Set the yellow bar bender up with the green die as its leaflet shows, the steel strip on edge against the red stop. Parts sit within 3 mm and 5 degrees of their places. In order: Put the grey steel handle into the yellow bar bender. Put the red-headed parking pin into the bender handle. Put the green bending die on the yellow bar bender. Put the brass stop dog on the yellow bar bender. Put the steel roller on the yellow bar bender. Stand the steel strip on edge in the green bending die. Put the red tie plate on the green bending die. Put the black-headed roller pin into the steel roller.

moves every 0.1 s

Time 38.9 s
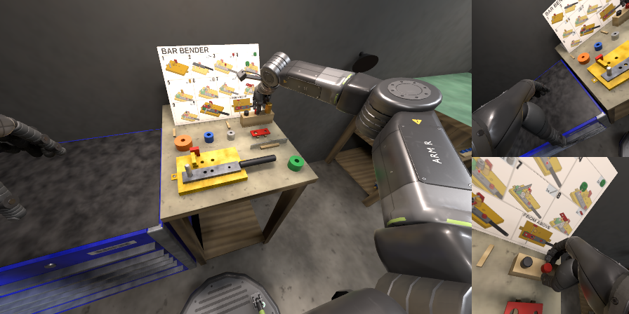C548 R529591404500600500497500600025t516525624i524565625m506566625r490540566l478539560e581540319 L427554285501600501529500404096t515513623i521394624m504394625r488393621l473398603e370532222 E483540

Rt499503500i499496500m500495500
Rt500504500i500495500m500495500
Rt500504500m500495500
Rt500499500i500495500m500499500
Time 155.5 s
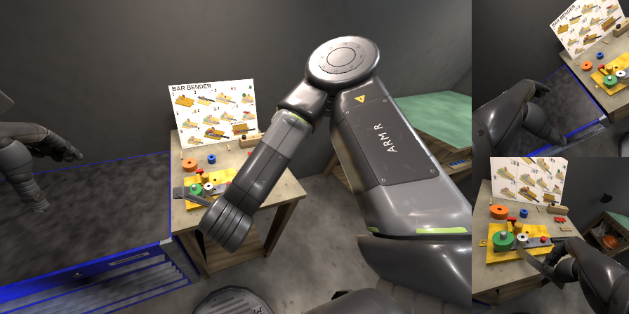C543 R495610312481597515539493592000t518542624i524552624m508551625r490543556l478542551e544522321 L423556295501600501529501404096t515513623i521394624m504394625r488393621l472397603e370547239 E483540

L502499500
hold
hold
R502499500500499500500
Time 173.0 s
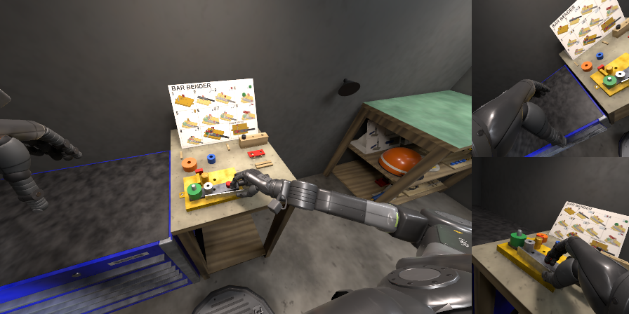C544 R504618333440580511451453574018t515530625i523563625m507563625r490541566l479539560e618591283 L423555295500600501529501404096t515513623i521394624m504394625r488393621l472397603e370548241 E483540

R499494500499502498500e497504501
R499489500498504496500e495505504
R498488499496507492500
R498490500495509489500
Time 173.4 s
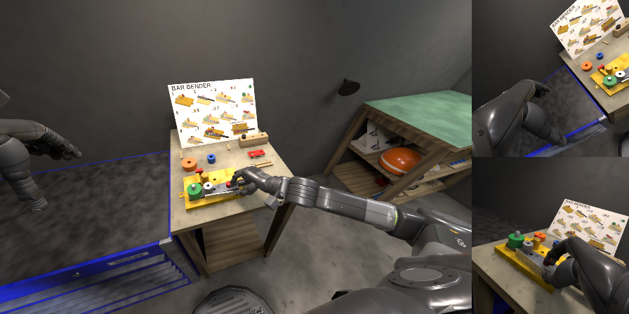C544 R504615333446583511453459578018t515530625i523563625m507563625r490541566l479539560e616592285 L423555295500600501529500404096t515513623i521394624m504394625r488393621l472397603e370548241 E483540

R498491500495510488500
R498492500495510488500
R497492500494510487500
R497492500494510487500
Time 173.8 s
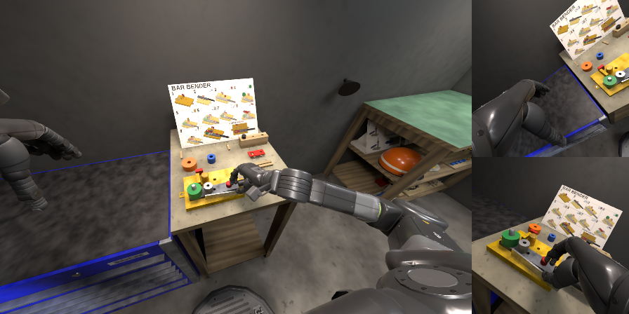C544 R503612333463592511459473587018t515530625i523563625m507563625r490541566l479539560e607596294 L424555295500600501529501404096t515513623i521394624m504394625r488393621l472397603e370548241 E483540

R496493500494510487500
R495496499494510487500
R495500500494510487500
R496503500495510487500e465497524
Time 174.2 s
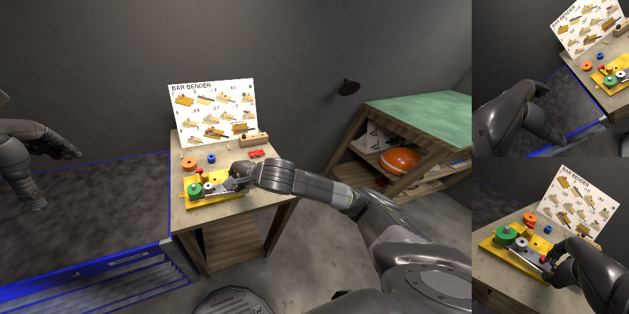C544 R502611333481598507468487594018t515530625i523563625m507563625r490541566l479539560e592598305 L424555295500600501529501404096t515513623i521394624m504394625r488393621l472397603e370548241 E483540

R497505500495510487500e470490523
R499506500495510488500e474486521
R500508500496507491500e483489514
R500508500498504495500e492494507
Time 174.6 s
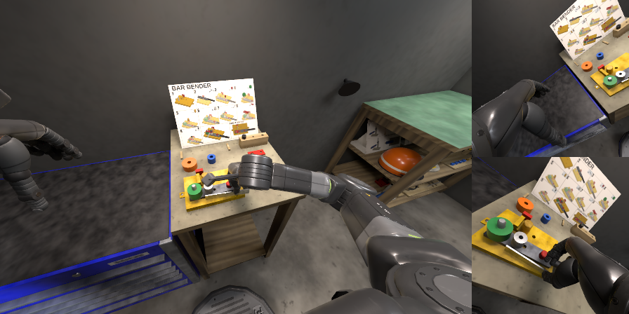C544 R502614332498600501480498598018t515530625i523563625m507563625r490541566l479539560e582594313 L424556295500600501529500404096t515513623i521394624m504394625r488393621l472397603e370548241 E483540

R500505500499502498500e497497503
hold
hold
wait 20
R502501499t500502500i500499500m500499500
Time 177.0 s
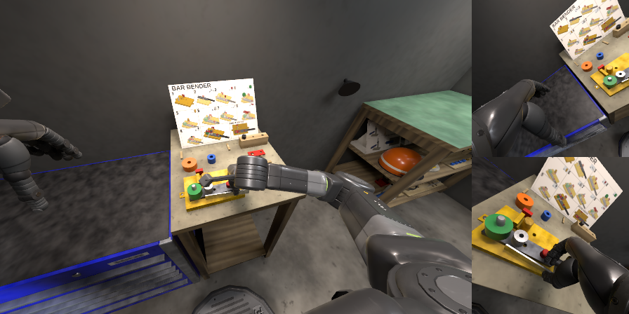C544 R502616333500600500481500598018t515530625i523563625m507563625r490541566l479539560e581594314 L424555295501600501529500404096t515513623i521394624m504394625r488393621l472397603e370548241 E483540

R503504499t500505499i500498500m500498500e505495501
R503506499t501510497i500496498m500496498r500500498l500501498e506493501
R502505499t500501500i500499500m500499500r500499500l501500500e505493501
R501504499r500500501e504494501
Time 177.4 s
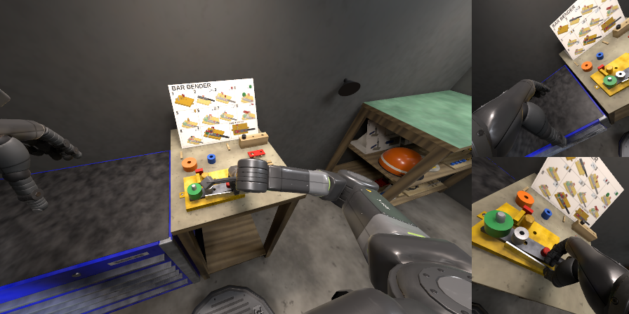C544 R503618332500600501481499598008t516537623i523560624m507560624r490540565l479539559e583592314 L424555295501600501529501404096t515513623i521394624m504394625r488393621l472397603e370548241 E483540

R501504499t499495501r500500501l500500501e503494502
hold
R501500500t500499500
hold
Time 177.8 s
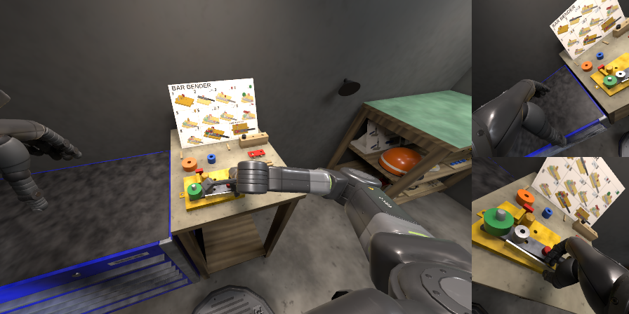C544 R503619332500600501481499598014t515532624i524561625m507561625r490540566l479539560e584590315 L424555295501600501529500404096t515513623i521394624m504394625r488393621l472397603e370548241 E483540

hold
hold
hold
hold
R501499499
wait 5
R500500500t500505500i500495500m500495500
R500501500e501494502
R500502500t500505500i500494500m500494500e502491503
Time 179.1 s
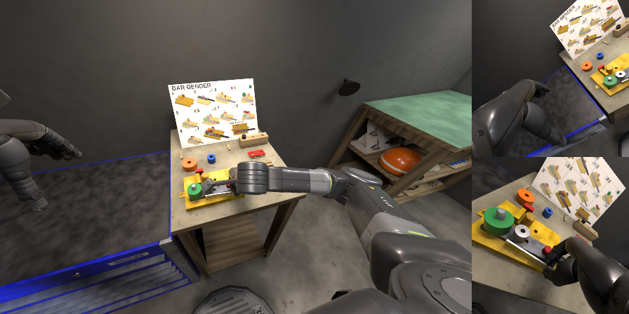C544 R503620332500600500481500598005t515537624i524557626m507557626r490540566l478539560e585589315 L424555295501600501529500404096t515513623i521394624m504394625r488393621l472397603e370548241 E483540

R501501500t500505500i500494500m500494500e502492503
R501501500t500504500i500494500m500494500e501496502
Rt500503499i500498499m500498499
Rt501511496i499495497m499496497r500500498l500500498
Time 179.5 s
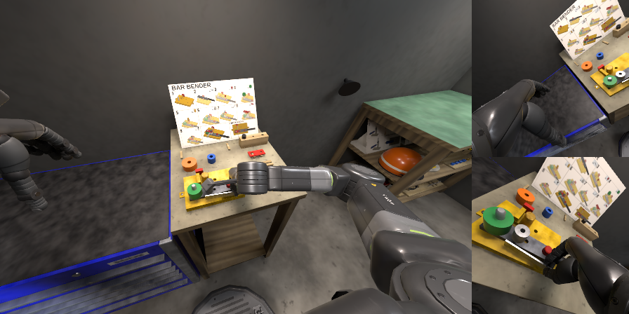C544 R503620332500600501481499598001t515537625i524553626m507553626r490540566l478539560e585587316 L424555295501600501529500404096t515513623i521394624m504394625r488393621l472397603e370548241 E483540

Rt502519492i498493496m499493495r500500497l501500497
Rt502520492i497491496m499491495r500500497
Ri497490496m499490495r500500497l501501497
Ri497489496r500500497
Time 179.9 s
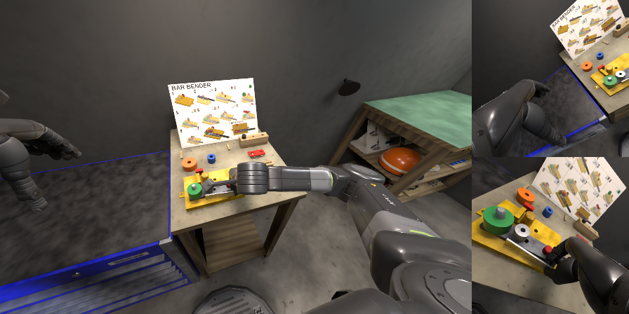C544 R503620332500600500481500598000t515540624i523554625m506554625r490540562l479540556e585587315 L424555295501600501529500404096t515513623i521394624m504394625r488393621l472397603e370548241 E483540

Ri498489496r500500497l500500498
Rr500500497l500500498
hold
Rr500501497l500501498
hold
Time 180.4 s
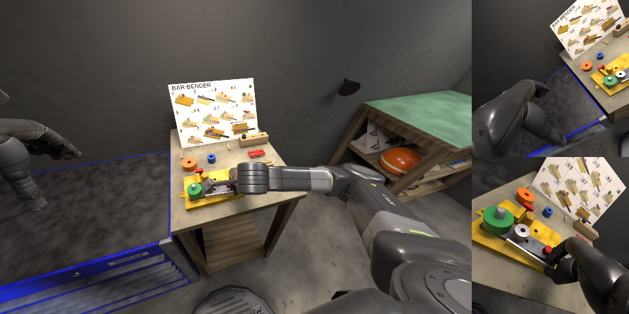C544 R503620332500600500481500598000t515540624i524553626m506553625r491540559l479540553e585587315 L424555295501600501529500404096t515513623i521394624m504394625r488393621l472397603e370548241 E483540

hold
Rr499501499l500501499
hold
hold
Rr500501499l500500499
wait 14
R501498499
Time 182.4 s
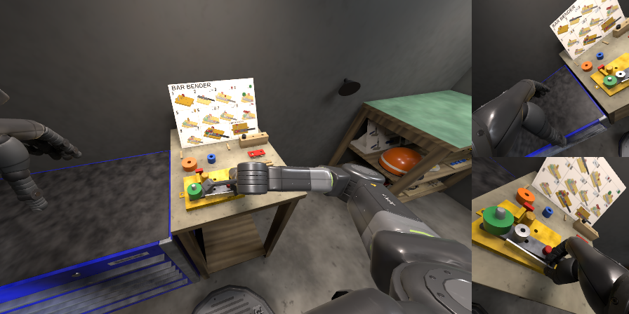C544 R503620332500600500481500598000t515540624i524553626m506553625r490543556l478542551e585587315 L424555295501600501529500404096t515513623i521394624m504394625r488393621l472397603e370548241 E483540

R501496498501500501500
R502493497502500501500
R502492495502503502500
R502491493501506502500e498494503
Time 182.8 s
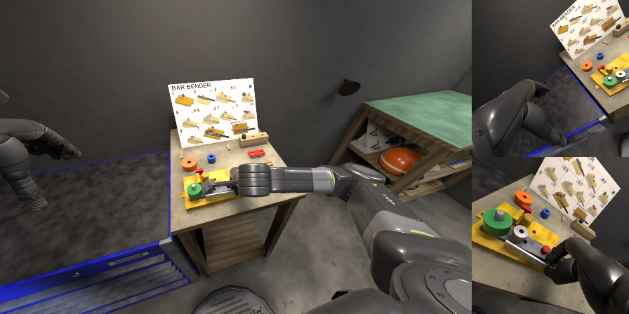C544 R503618331498600503484497599000t515540624i524553626m506553625r490543556l478542551e585587315 L424555295501600501529500404096t515513623i521394624m504394625r488393621l472397603e370548241 E483540

R502492488500510503500e493491506
R503494483500514502500e488491509
R502497479499517502500e480493511
R499497478499518502500e475480516
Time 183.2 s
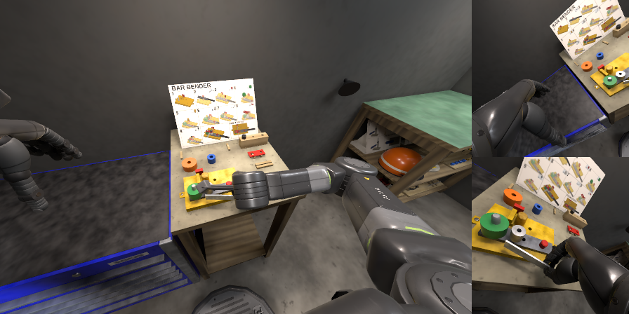C544 R504616324495600503505497600000t515540624i524553626m506553625r490543556l478542551e581583319 L424555295500600501529500404096t515513623i521394624m504394625r488393621l472397603e370548241 E483540

R497498479499518501500e469457522
R497497482500519499500e464441524
R497498483500519499500e460444518
R496498483500519499500e458456511
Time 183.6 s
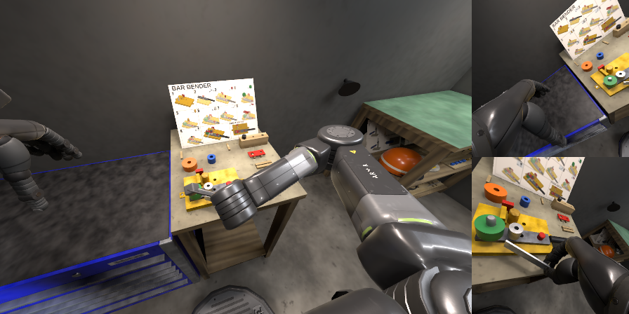C544 R502616316495600505531497595000t515540624i524553626m506553625r490543556l478542551e567564327 L424556295500600501529500404096t515513623i521394624m504394625r488393621l472397603e370548241 E483540

R494498483499519500500e458466505
R493498483499519500500e461476502
R492498484500519499500e462481500
R491499485500519499500e464486498
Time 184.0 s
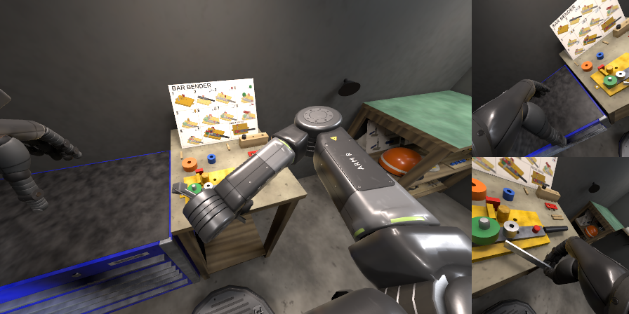C544 R499616310498600506556497583000t515540624i524553626m506553625r490543556l478542551e550553329 L424555295500600501529500404096t515513623i521394624m504394625r488393621l472397603e370548241 E483540

R490499485500519500500e467490496
R489499485500519501500e470493495
R488498487500518500500e473492495
R487499488499518500500e473490493
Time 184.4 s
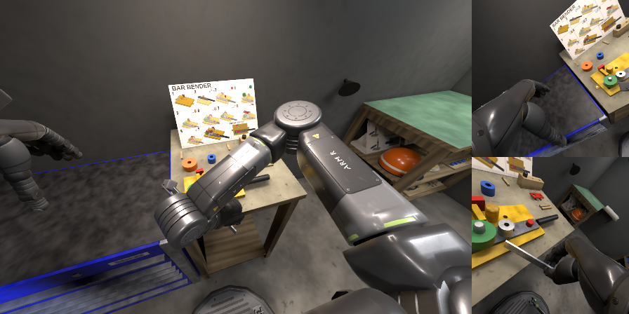C544 R494616304499600506576497565000t515540624i524553626m506553625r490543556l478542551e537549327 L424556295501600501529500404096t515513623i521394624m504394625r488393621l472397603e370548241 E483540

R486499489499519500500e474487492
R485499490500519500500e475485491
R485499493500518500500e478488491
R485498494500518501500t503519492i497489495m499491496r500501500
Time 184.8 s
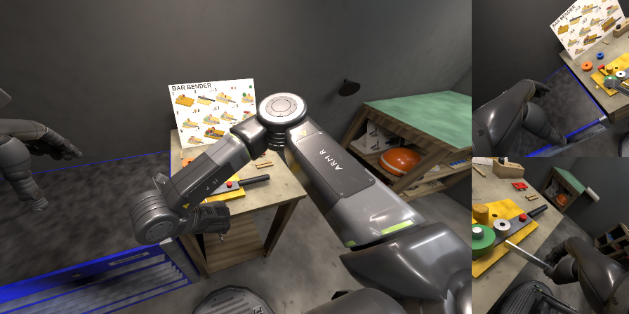C544 R488616301501600506589496545000t515540624i524553626m506553625r490543556l478542551e526544323 L424555295501600501529500404096t515513623i521394624m504394625r488393621l472397603e371548241 E483540

R487499496500516501500e489510497
R489499497500512501500e494518500
R493499498500508500500e496515500
R497499499500505500500e498506500
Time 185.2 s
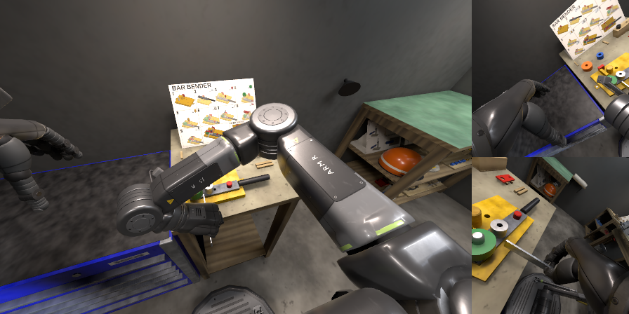C544 R483616300502600506596497526000t515540624i523553625m506553625r490543556l478542551e523549322 L424556295501600501529500404096t515513623i521394624m504394625r488393621l472397603e371548241 E483540

hold
hold
hold
hold
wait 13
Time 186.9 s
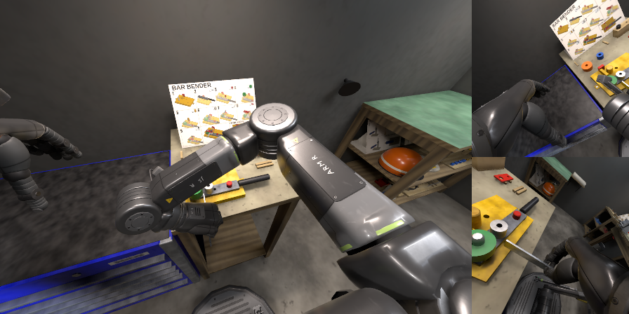C544 R483615300502600506597497525000t515540624i523553625m506553625r490543556l478542551e523549322 L424555295501600501529500404096t515513623i521394624m504394625r488393621l472397603e371547241 E483540

R500499502502500500500
R499499504503500500500e497506499
R498499508503500500500
R498500511
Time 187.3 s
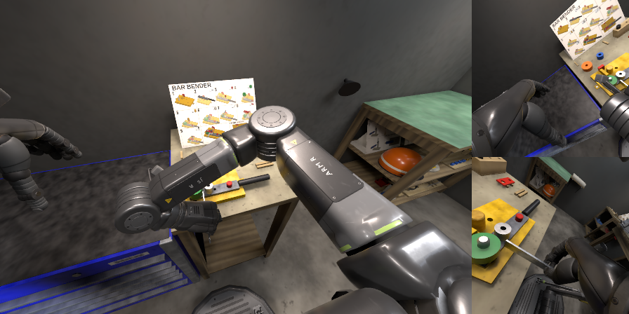C544 R482616303502600509597496525000t515540624i523553625m506553625r490543556l478542551e522551322 L424555295501600501529500404096t515513623i521394624m504394625r488393621l472397603e371547241 E483540

R498499514
R497499515
R496499517
R496499519
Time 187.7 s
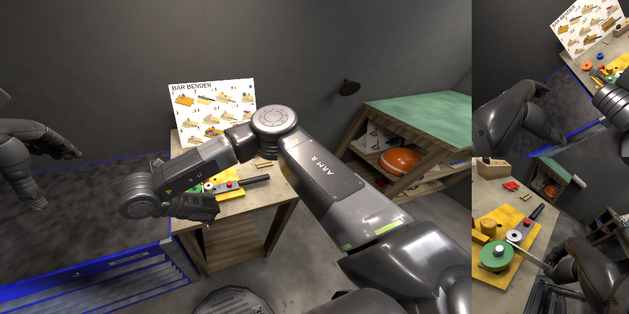C544 R480616309502600509597496525000t515540624i523553625m506553625r490543556l478542551e523550322 L424555295501600501529500404096t515513623i521394624m504394625r488393621l472397603e371547241 E483540

R496499519
R496499517
R497499513
R498498510
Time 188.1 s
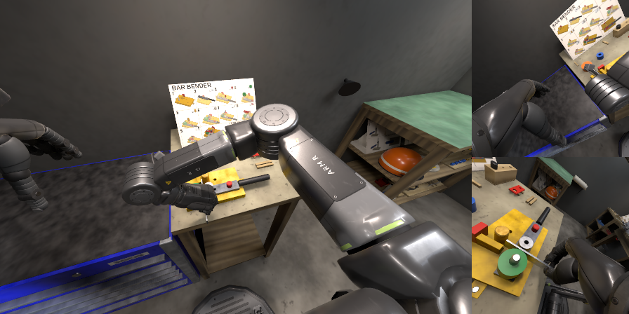C544 R478616316502600509597496525000t515540624i523553625m506553625r490543556l478542551e524550322 L424555295501600501529500404096t515513623i521394624m504394625r488393621l472397603e371547241 E483540

R500498506
hold
R501499499
hold
R501499499
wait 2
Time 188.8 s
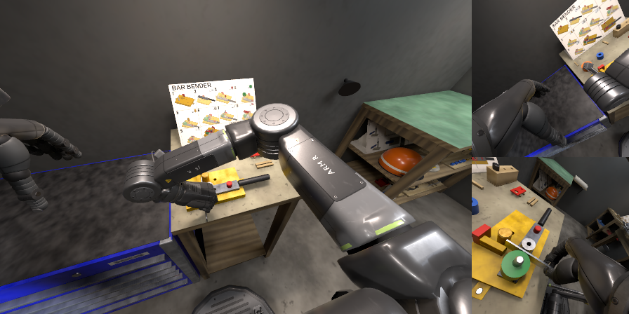C544 R478616317502600509597496525000t515540624i523553625m506553625r490543556l478542551e524550323 L424555295501600501529500404096t515513623i521394624m504394625r488393621l472397603e371547241 E483540

hold
hold
hold
hold
Rt502518492m500491495
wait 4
R501499499500499500500
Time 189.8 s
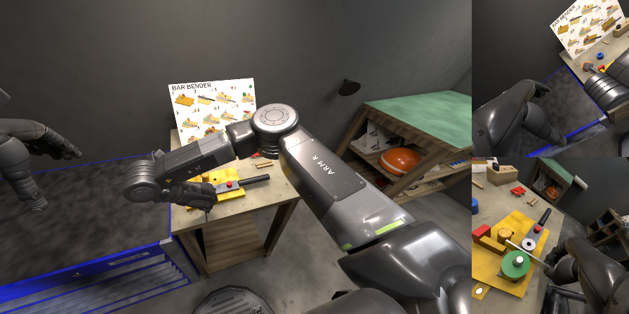C544 R478616317502600509597496525000t515539624i523553625m507553625r490543556l478542551e524550323 L424555295501600501529500404096t515513623i521394624m504394625r488393621l472397603e371547241 E483540

hold
R501499501
R500499505500499499500
R499499509500498499500
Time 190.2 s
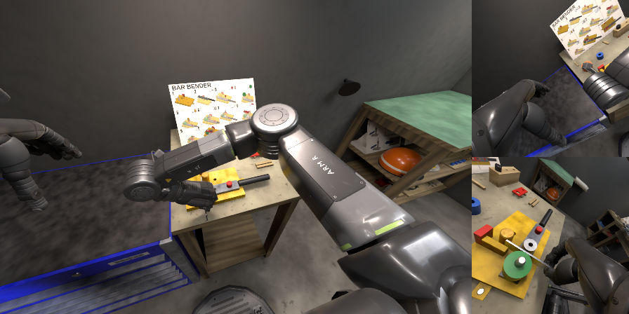C544 R478616319503600508596495527000t515539624i523553625m507553625r490543556l478542551e524550323 L424555295501600501529500404096t515513623i521394624m504394625r488393621l472397603e371547241 E483540

R499500511499498499500
R499500511499498500500
R499500510
R499499507500499500500
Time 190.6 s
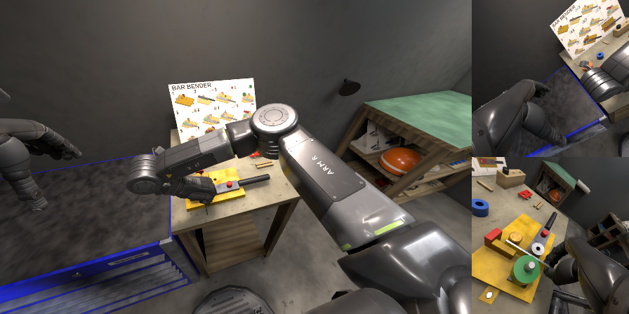C544 R477617323503600507596495529000t515539624i523553625m507553625r490543556l478542551e524550322 L424555295501600501529500404096t515513623i521394624m504394625r488393621l472397603e371547241 E483540

R500499504
R500499502500499500500
hold
hold
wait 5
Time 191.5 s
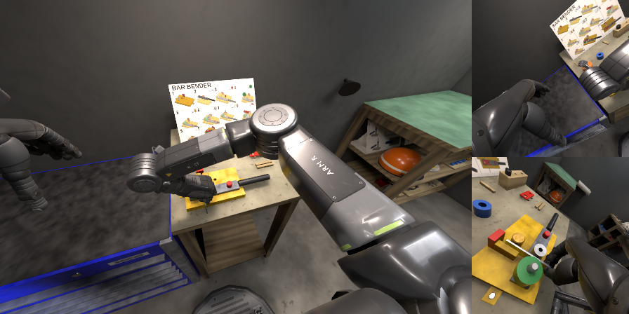C544 R477617324503600507595495530000t515539624i523553625m507553625r490543556l478542551e524550322 L424555295501600501529500404096t515513623i521394624m504394625r488393621l472397603e371547241 E483540

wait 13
R501499499499500500500t502513496i498493497m499495498
Rt500503499i500498499m500499499
R501499499500500500500t500499500i500501500m500501500
Rt500499500i500501500m500501500
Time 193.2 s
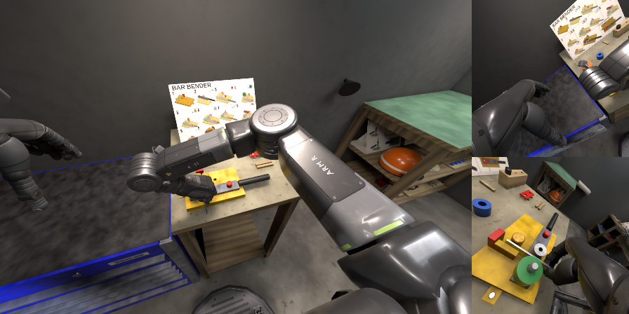C544 R476617324504600506595495530001t515538624i524554625m507554625r490543556l478542551e523550322 L424555295501600501529500404096t515513623i521394624m504394625r488393621l472397603e371547241 E483540

Rt500498500i500502500m500502500
Rt500498500i500502500m500502500
Rt500494500i500506500m500507500r500499502l500499501
Rt500496500i500506500r500500504l501497503
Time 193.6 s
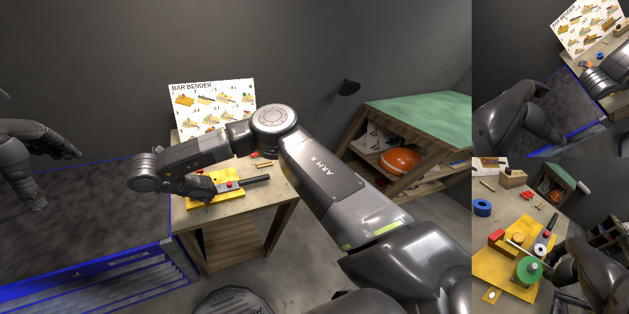C544 R476617324504600506595495530011t515533624i523559625m507559625r490543557l478541551e523550322 L424555295501600501529500404096t515513623i521394624m504394625r488393621l472397603e371547241 E483540

Rr500499504l501498505
Rm499501500r500497504
R502499500r500497504l500500502
Rr500499505l500501503
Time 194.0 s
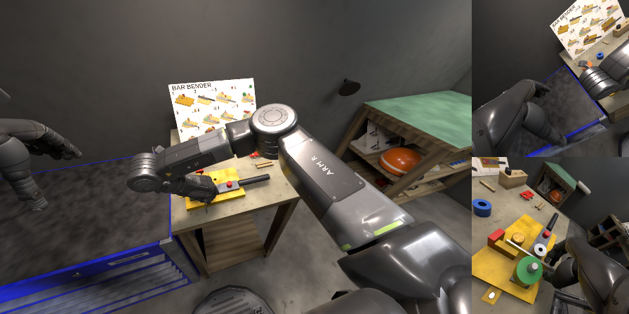C544 R477617324504600506595495530015t515532624i524562625m506562625r490540563l478539556e524550322 L424555295501600501529500404096t515513623i521394624m504394625r488393621l472397603e371547241 E483540

R502499499
R502499495r500500502l500500502
R503499492r500500501l500500501
R504499491
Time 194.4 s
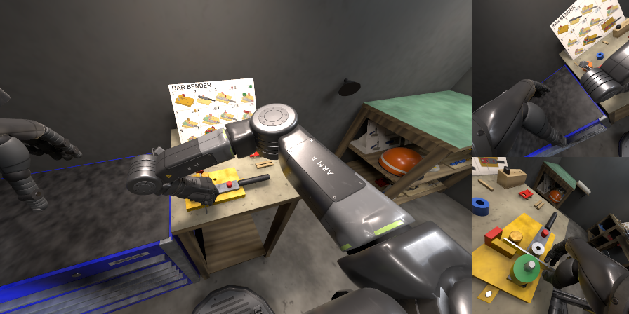C544 R477617322504600506595495530015t515532624i524562625m506562625r490540566l478540558e524550322 L424555295501600501529500404096t515513623i521394624m504394625r488393621l472397603e371547241 E483540

R504499492l501500501
R503499495
hold
R501499499l500499501
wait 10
Rt500504500i500495500m500496500
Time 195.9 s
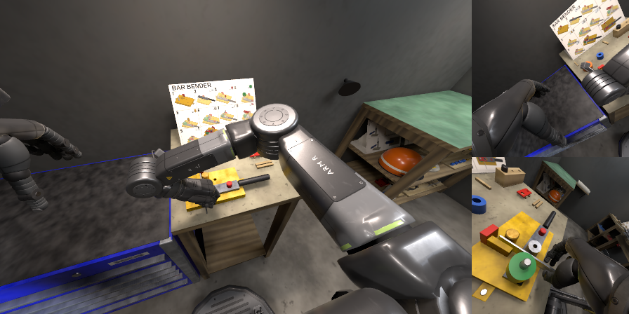C544 R478617321504600506595495530015t515532624i524562625m506562625r490540566l479539560e524550323 L424555295501600501529500404096t515513623i521394624m504394625r488393621l472397603e371547241 E483540

Rm500495500
Rt500504500i500495500m500495500
Rt500504500i500494500m500495500
Rt500504500i500495500m500495500
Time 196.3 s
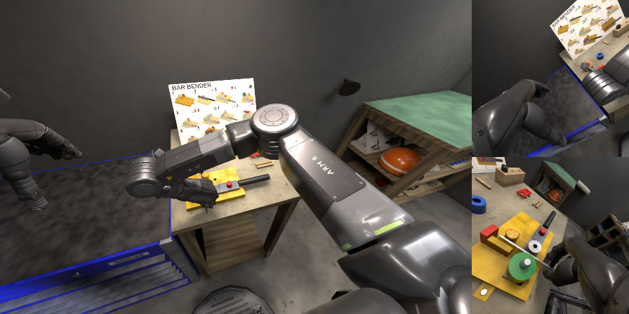C544 R478617321504600506595495530004t515537624i524556626m506556625r490540566l479539560e524550323 L424555295501600501529500404096t515513623i521394624m504394625r488393621l472397603e371547241 E483540

Rt500504500i500495500m500495500
Rt500502499i499498499m500499499
Rt501507497i499497498m500498498r500500498l500501498
Rt501512495i499495497m500497497r500500497l501500497
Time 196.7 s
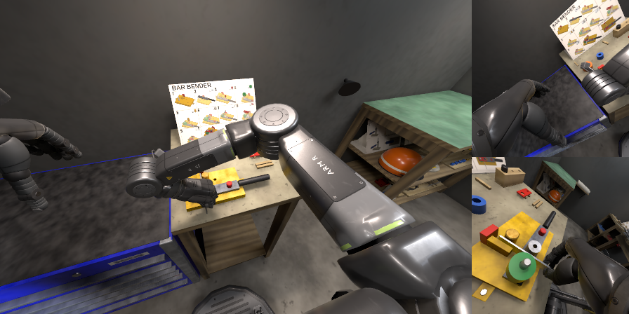C544 R478617321504600506595495530001t515537624i524553626m506553625r490540566l479539559e524550323 L424555295501600501529500404096t515513623i521394624m504394625r488393621l472397603e371547241 E483540

Rt501511496i499495498r500500497l501501497
Ri498494498m499495498r500500497l501501497
Ri498494498r500500497
R501499500r500500497l500500498
